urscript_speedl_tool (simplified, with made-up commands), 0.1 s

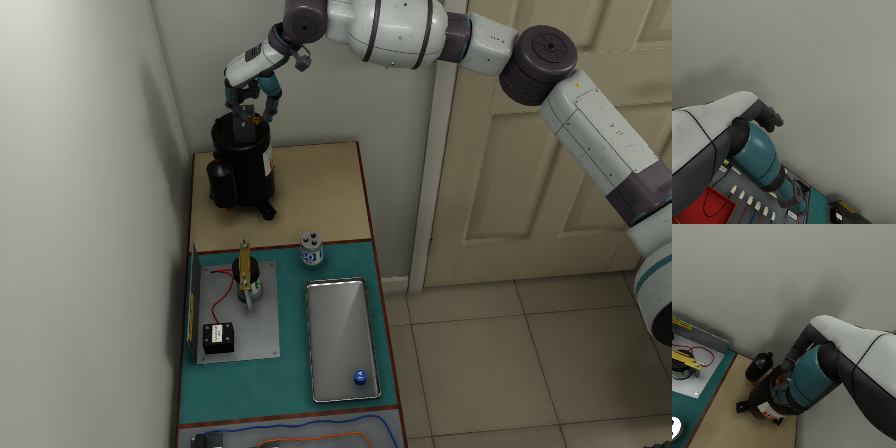R -177 926 1054, 1 100 0, -100 1 2, 15, tips 22 34 153, 23 82 154, 9 56 78. L -1 834 147, -48 44 76, 78 -17 60, 119, tips 21 13 152, 30 -130 154, 6 -130 154. Base. Camera 1259, -1 77 63, 100 1 0

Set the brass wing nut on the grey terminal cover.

right: speedl(in_tool([-0.160, 0.079, 0.010, -0.02, 0.00, -0.29]), a=5)
right: rq_move(254)
right: set_thumb([0.000, 0.000, 0.000])
right: set_index([0.000, 0.000, 0.000])
right: set_middle([0.000, 0.000, 0.000])
left: speedl(in_tool([0.000, 0.000, 0.000, 0.00, 0.00, 0.00]), a=5)
left: rq_move(0)
left: set_thumb([0.000, 0.000, 0.000])
left: set_index([0.000, 0.000, 0.000])
left: set_middle([0.000, 0.000, 0.000])
set_base([0.000, 0.000, 0.00])
